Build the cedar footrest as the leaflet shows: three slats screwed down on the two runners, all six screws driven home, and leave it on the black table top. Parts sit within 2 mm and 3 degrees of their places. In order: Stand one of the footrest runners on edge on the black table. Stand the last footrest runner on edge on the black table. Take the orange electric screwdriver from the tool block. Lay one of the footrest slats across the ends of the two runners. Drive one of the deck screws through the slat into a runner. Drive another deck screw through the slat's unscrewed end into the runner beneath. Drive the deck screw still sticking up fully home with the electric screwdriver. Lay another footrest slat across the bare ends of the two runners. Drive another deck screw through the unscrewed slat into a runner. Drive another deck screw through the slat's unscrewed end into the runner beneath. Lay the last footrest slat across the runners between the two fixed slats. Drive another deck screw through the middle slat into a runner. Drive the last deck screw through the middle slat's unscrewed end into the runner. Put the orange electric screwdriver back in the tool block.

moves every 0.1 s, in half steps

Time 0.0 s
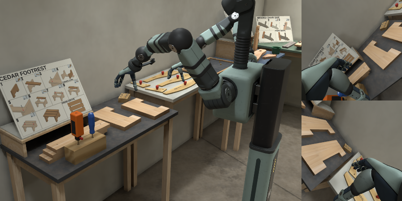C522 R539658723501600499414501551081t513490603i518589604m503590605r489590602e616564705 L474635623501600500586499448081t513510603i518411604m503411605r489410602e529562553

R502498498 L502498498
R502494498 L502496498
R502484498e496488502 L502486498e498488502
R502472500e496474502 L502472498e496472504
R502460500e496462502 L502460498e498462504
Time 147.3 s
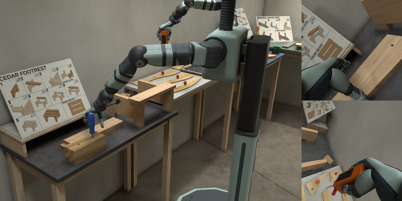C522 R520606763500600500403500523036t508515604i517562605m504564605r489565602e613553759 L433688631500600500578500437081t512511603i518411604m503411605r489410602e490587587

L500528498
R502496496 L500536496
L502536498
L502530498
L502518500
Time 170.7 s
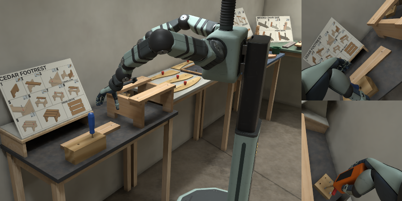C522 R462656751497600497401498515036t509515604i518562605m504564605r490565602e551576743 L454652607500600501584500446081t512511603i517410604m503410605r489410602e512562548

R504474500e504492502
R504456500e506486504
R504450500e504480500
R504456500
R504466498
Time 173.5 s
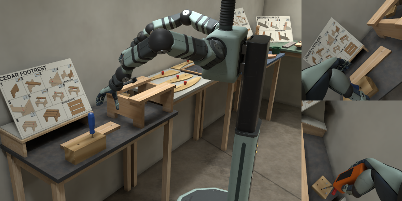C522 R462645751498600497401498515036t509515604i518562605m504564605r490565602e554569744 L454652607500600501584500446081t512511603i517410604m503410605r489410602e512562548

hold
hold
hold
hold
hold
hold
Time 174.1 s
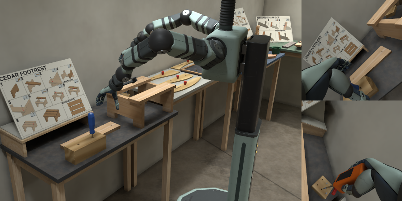C522 R462645751498600497401498515036t509515604i518562605m504564605r490565602e554569744 L454652607500600501584500446081t512511603i517410604m503410605r489410602e512562548

hold
R500478488500496500500
R497458472500494500500
R494434456502492500500
R492418442502488500500
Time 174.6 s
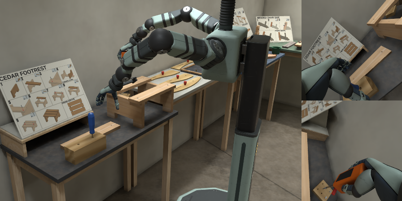C522 R461635744498600497401498510036t509515604i518562605m504564605r490565602e554564742 L454652607500600501584500446081t512511603i517410604m503410605r489410602e512562548

R490410438500488500500
R490410436500488500500
R490412438500488500500
R492416440500488500500
R490424438500488500500
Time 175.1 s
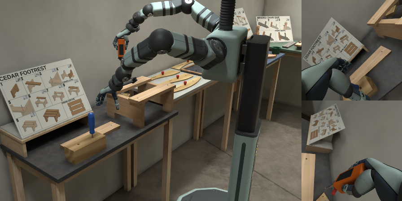C522 R457612727498600497400498498036t509515604i518562605m504564605r490565602e553551733 L454652607500600501584500446081t512511603i517410604m503410605r489410602e512562548

R488438434500488500500
R487458425500486500500
R487478421500488500500
R485500417500488502500
R483516413500488502500
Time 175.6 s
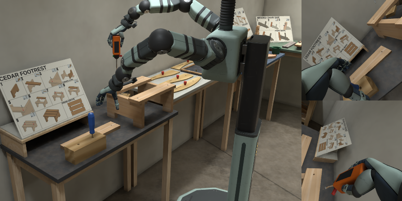C522 R452606705498600497401498486036t509515604i518562605m504564605r490565602e548548721 L454652607500600501584500446081t512511603i517410604m503410605r489410602e512562548

R483530409500488500500
R485532413500488500500e466534455
R490526434500490500500
R495516458
R501504480500498502500
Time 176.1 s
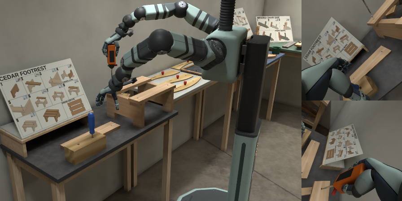C522 R448613687500600497402499479036t509515604i518562605m504564605r490565602e541554711 L454652607500600501584500446081t512511603i517410604m503410605r489410602e512562548

hold
hold
hold
hold
hold
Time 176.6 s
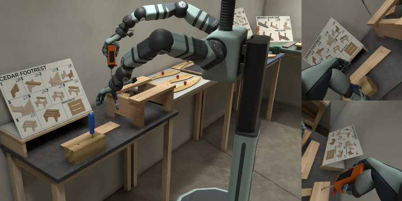C522 R448614686499600497402498478036t509515604i518562605m504564605r490565602e541554711 L454652607500600501584500446081t512511603i517410604m503410605r489410602e512562548

R504498502
hold
hold
hold
hold
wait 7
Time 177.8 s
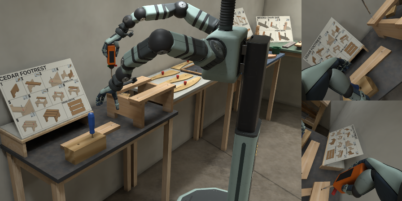C522 R448614686499600497402498478036t509515604i518562605m504564605r490565602e541554711 L454652607500600501584500446081t512511603i517410604m503410605r489410602e512562548

hold
hold
hold
hold
hold
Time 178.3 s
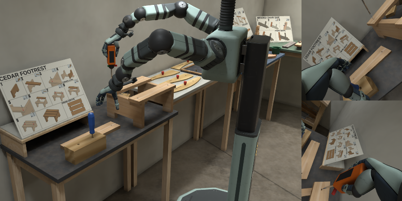C522 R448614686499600497402498478036t509515604i518562605m504564605r490565602e541554711 L454652607500600501584500446081t512511603i517410604m503410605r489410602e512562548

hold
hold
hold
hold
hold
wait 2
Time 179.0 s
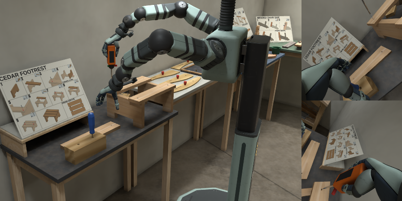C522 R448614686499600497402498478036t509515604i518562605m504564605r490565602e541554711 L454652607500600501584500446081t512511603i517410604m503410605r489410602e512562548

R506502502
R508506502
R508512502
R506514500
R506518500
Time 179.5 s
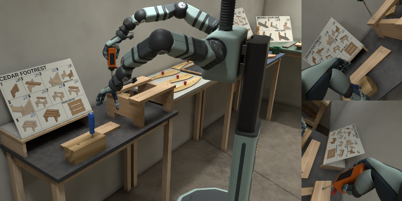C522 R448617686499600497402498478036t509515604i518562605m504564605r490565602e541555712 L454652607500600501584500446081t512511603i517410604m503410605r489410602e512562548

R504516500
R504514502
R506510502
R506510502t504539485m501487496
R506508502
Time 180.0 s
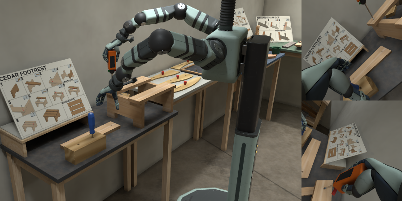C522 R448621686498600497402498478036t509515604i518562605m504564605r490565602e540557713 L454652607500600501584500446081t512511603i517410604m503410605r489410602e512562548

R506512502
hold
R504514504
R504516504
hold
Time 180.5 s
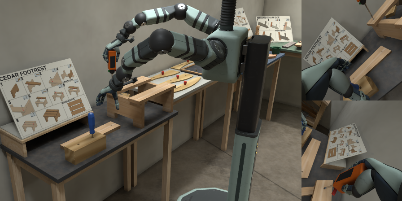C522 R448621687498600497403497478036t508515604i519562605m505564605r490566602e540557713 L454652607500600501584500446081t512511603i517410604m503410605r489410602e512562548

hold
R504518504
hold
R506520502
hold
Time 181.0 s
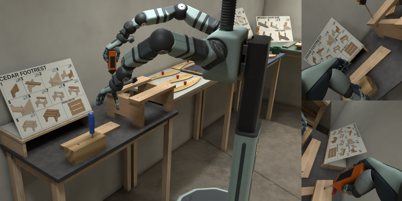C522 R449621686498600497403497478036t508515604i519562605m505564605r490566602e540557713 L454652607500600501584500446081t512511603i517410604m503410605r489410602e511562549

R504520504
R504522504
hold
hold
hold
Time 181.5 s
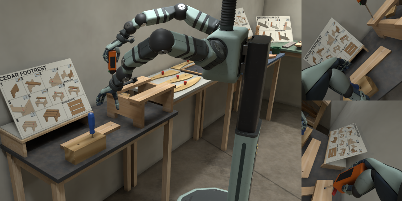C522 R449622686498600497403497478036t508515604i519562605m505564605r490566602e540557713 L454652607500600501584500446081t512511603i517410604m503410605r489410602e511562549

R504520504
hold
hold
hold
Rt506539485i498477492m500488496
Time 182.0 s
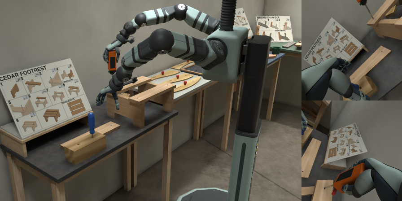C522 R449622687498600496403497477036t508515604i519562605m505564605r490566602e540558713 L454652607500600501584500446081t512511603i517410604m503410605r489410602e511562549

R504520502
R504522502
Rt506540485m499488497r500493498
R502524504t507541484
R502524504
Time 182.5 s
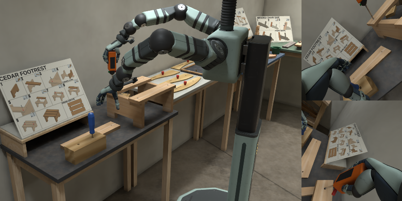C522 R448622686498600496403497477036t509515604i518562605m504564605r490565602e540558713 L455651607500600501584500446081t512511603i517410604m503410605r489410602e511562549

Rt508541483r500495500
R504524504
R504524504
R504526504
hold
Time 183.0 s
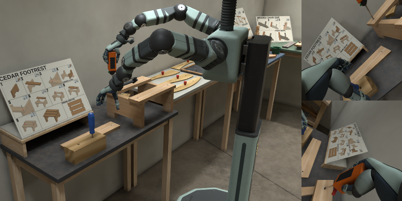C522 R448623686498600496403497477036t509515604i518562605m504564605r490566602e540558713 L455651607500600501584500446081t512511603i517410604m503410605r489410602e511562549

hold
R504526502
hold
R504526504
R504526504
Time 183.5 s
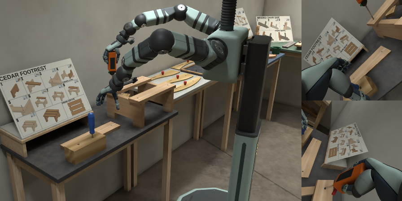C522 R448623686498600497403497477036t509515604i518562605m504564605r490566602e540558713 L455651607500600501584500446081t512511603i517410604m503410605r489410602e511562549

R504526504
hold
R504528504
hold
hold
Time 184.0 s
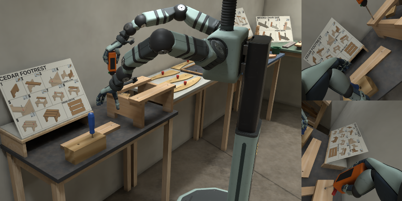C522 R448623686498600497403497477036t509515604i518562605m504564605r490566602e540559713 L455651607500600501584500446081t512511603i517410604m503410605r489410602e511562549

R504528504
hold
R504528504
hold
R504528504
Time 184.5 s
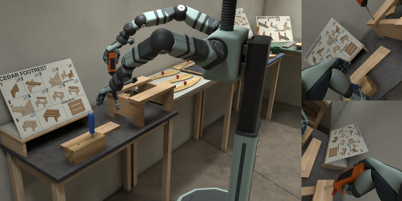C522 R448624686498600496403497477036t509515604i518562605m504564605r490566602e539559713 L455651607500600501584500446081t512511603i517410604m503410605r489410602e511562549

hold
R504528504
hold
R504528504
hold
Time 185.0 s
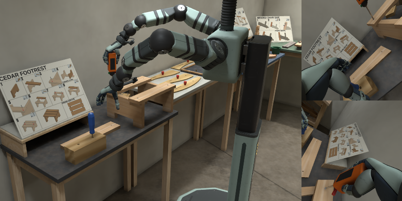C522 R448624686498600496403497477036t509515604i518562605m504564605r490566602e539559713 L455651607500600501584500446081t512511603i517410604m503410605r489410602e511562549

R504528504
hold
R504528504
hold
R504528504
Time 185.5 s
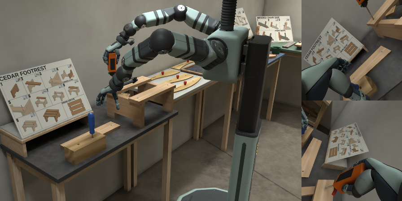C522 R448624686498600496403497477036t509515604i518562605m504564605r490566602e539559713 L455651607500600501584500446081t512511603i517410604m503410605r489410602e511562549

hold
R504528504
hold
R504528504
hold
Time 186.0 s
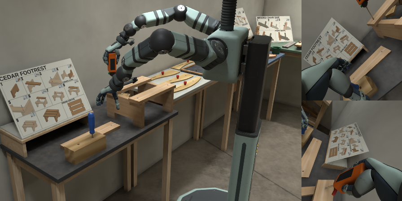C522 R448625686498600496403497477036t508515604i518562605m504564605r490566602e539559713 L455651607500600501584500446081t512511603i517410604m503410605r489410602e511562549

R504528504
hold
R504528504
hold
hold
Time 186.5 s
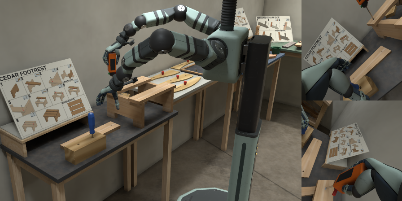C522 R448625686498600496403497476036t508515604i518562605m505564605r490566602e539559713 L455651607500600501584500446081t512511603i517410604m503410605r489410602e511562549

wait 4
R502530506
hold
R504530508
hold
R502532508
hold
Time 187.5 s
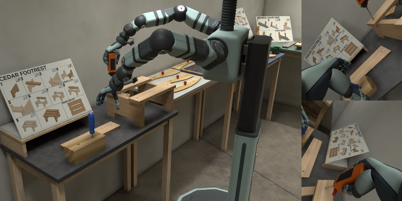C522 R448625686498600496403497476036t508515604i518562605m505564605r490566602e539560713 L455651607500600501584500446081t512511603i517410604m503410605r489410602e511562549

hold
hold
hold
R504528506
R504522506
R502514504
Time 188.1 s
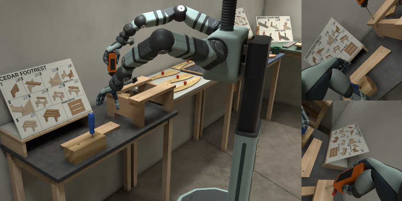C522 R448625686498600496403498476036t508515604i518562605m505564605r490566602e539559713 L454652607500600501584500446081t512511603i517410604m503410605r489410602e511562549

R502506504
R504496502
R506486500
R504472500
R500460502
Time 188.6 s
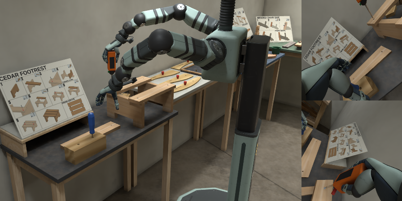C522 R448621687499600497402498478036t510515604i517562605m504564605r490565602e540557712 L454652607500600501584500446081t512511603i517410604m503410605r489410602e512562548

R500460502
R500470502
R502484502
Rt505541483i500476492m500487496r500494499
hold
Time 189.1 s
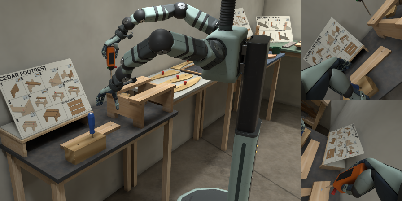C522 R447616687499600497402498478036t510515604i518562605m504564605r490565602e540555711 L454652607500600501584500446081t512511603i517410604m503410605r489410602e512562548

hold
hold
hold
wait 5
Rt504541483
hold
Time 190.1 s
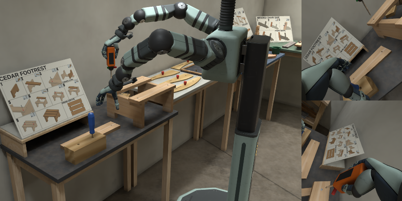C522 R447616687499600497402498478036t509515604i519562605m504564605r490566602e540555711 L454652607500600501584500446081t512511603i517410604m503410605r489410602e512562548

hold
hold
hold
hold
hold
hold
hold
hold
hold
hold
hold
hold
Rt504540483r501494499
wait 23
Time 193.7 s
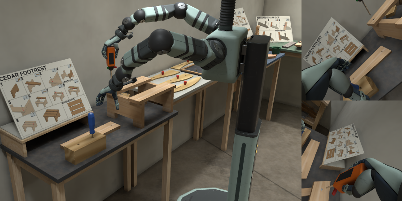C522 R447616687499600497402498478035t508515604i519562605m504564605r490566602e540555711 L454652607500600501584500446081t512511603i517410604m503410605r489410602e512562548

R504496506
R507496524500502500500
R510496548500506500500
R513496579500510500500
R517498601500514500500t505539485i498477493
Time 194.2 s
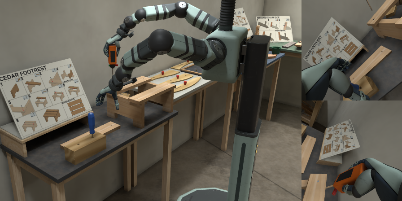C522 R448616700499600497401498484035t508515604i519562605m504564605r490566602e542555716 L454652607500600501584500446081t512511603i517410604m503410605r489410602e512562548

R518504607500514500500
R517514601500514500500
R515530593500514500500e507528542
R513542585500514502500t505538486i498478493m500488497
R513556581500514500500
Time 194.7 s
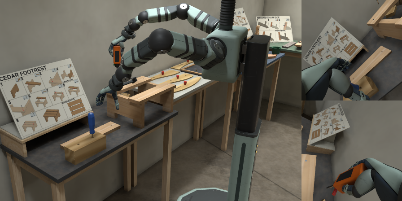C522 R451625726498600497400498497036t508515604i517562605m504564605r490566602e546559729 L454652607500600501584500446081t512511603i517410604m503410605r489410602e512562548

R513570577502514500500t505537486r501494499
R511574572502516502500i500479493
R513578573500516500500
R512576570500514500500r500495499
R512574566500512500500
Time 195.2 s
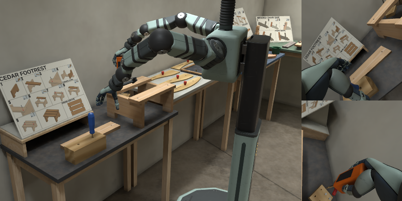C522 R454647746498600497401499511036t508515604i517562605m504564605r490566602e546572735 L454652607500600501584500446081t512511603i517410604m503410605r489410602e512562548

R512558552500510502500
R509536534500508502500
R507514516
R504500502
hold
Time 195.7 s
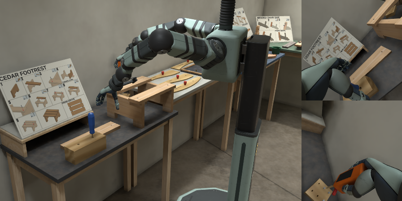C522 R455654752498600497401498516036t508515604i517562605m504564605r490566602e546580737 L454652607500600501584500446081t512511603i517410604m503410605r489410602e512562548

hold
hold
hold
hold
R506496500
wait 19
R504498498
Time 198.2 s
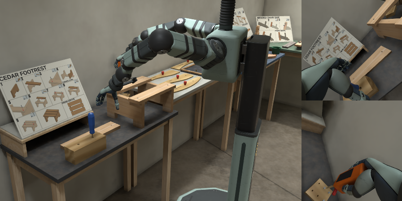C522 R455654752498600497401498516036t508515604i517562605m504564605r490566602e546580737 L454652607500600501584500446081t512511603i517410604m503410605r489410602e512562548

R504500494
R506502494
R506500494
hold
hold
R504498500
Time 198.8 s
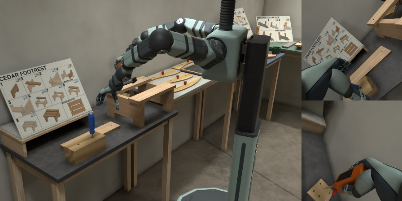C522 R455655751498600497401498515036t508515604i517562605m504564605r490566602e546580737 L454652607500600501584500446081t512511603i517410604m503410605r489410602e512562548

R504502500
R506506500
R506508500
R506510500t504538486i499478494m501487496
R504512500
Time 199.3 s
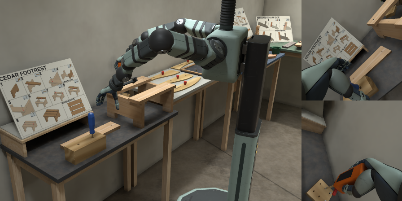C522 R455656751497600497401497516036t507515604i517562605m504564605r490566602e545581737 L454652607500600501584500446081t512511603i517410604m503410605r489410602e512562548

hold
hold
R506502500
R508492500t505537487i500479493m500488496
R506476500
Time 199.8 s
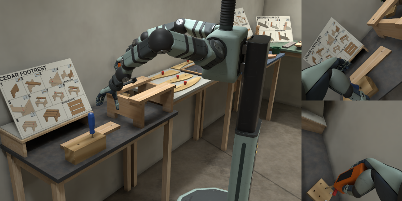C522 R455656751498600497401498515036t507515604i517562605m505564605r490566602e546580737 L454652607500600501584500446081t512511603i517410604m503410605r489410602e512562548

R504458500
R504450498
R506454498
R506464500
R504478500
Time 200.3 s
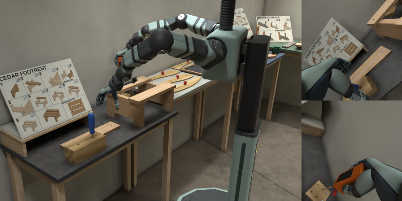C522 R455646751498600497401498516036t507515604i517562605m505564605r490566602e547573737 L454652607500600501584500446081t512511603i517410604m503410605r489410602e512562548

R502488500
hold
hold
hold
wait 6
Rt506538486m499488496r500495500
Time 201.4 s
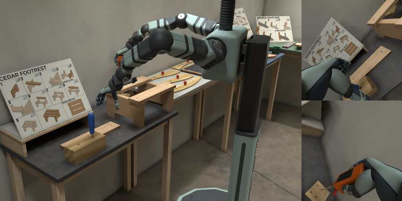C522 R455645751498600497401498516036t507515604i517562605m505564605r490566602e547573737 L454652607500600501584500446081t512511603i517410604m503410605r489410602e512562548

hold
hold
hold
hold
hold
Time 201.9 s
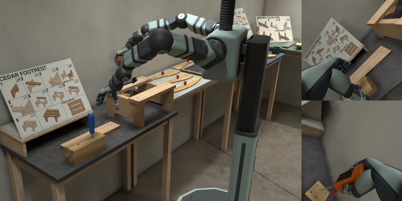C522 R455645751498600497401498516036t507515604i517562605m504564605r490566602e547573737 L454652607500600501584500446081t512511603i517410604m503410605r489410602e512562548

hold
hold
hold
hold
hold
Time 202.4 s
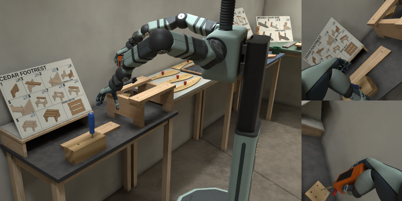C522 R455645751498600497401498516036t507515604i517562605m504564605r490566602e547573737 L454652607500600501584500446081t512511603i517410604m503410605r489410602e512562548

hold
hold
hold
hold
hold
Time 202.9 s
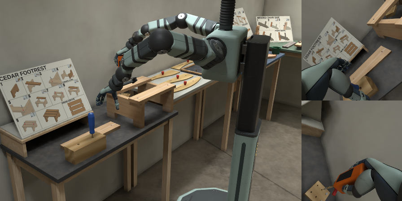C522 R455645751498600497401498516036t507515604i517562605m504564605r490566602e547573737 L454652607500600501584500446081t512511603i517410604m503410605r489410602e512562548

hold
hold
R512480496
R522460495
R532434491e529458519
